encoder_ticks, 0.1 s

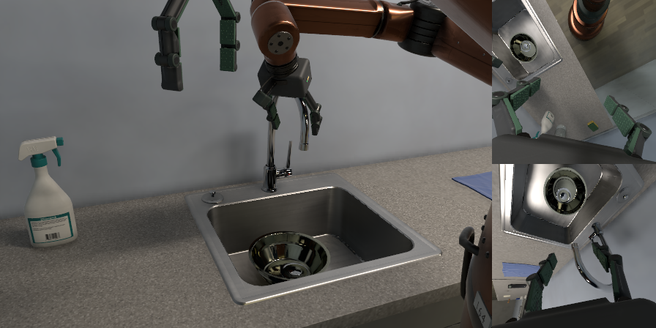R joints 91 69 -75 90 -106 115 -57, 554 -410 1207, 0 -57 -82, 100 0 0, 85. L joints 127 34 -86 72 128 -97 65, 569 -26 1377, 0 0 -100, 0 100 0, 138. Torso joints 495. Camera 282 458 1489, 38 -84 -39, -91 -42 1
3081,2835,1196,3070,846,3358,1397,85,3491,2430,1073,2865,3500,940,2792,138,495

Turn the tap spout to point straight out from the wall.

3112,2823,1170,3067,869,3359,1410,85,3491,2430,1073,2865,3500,941,2792,138,494
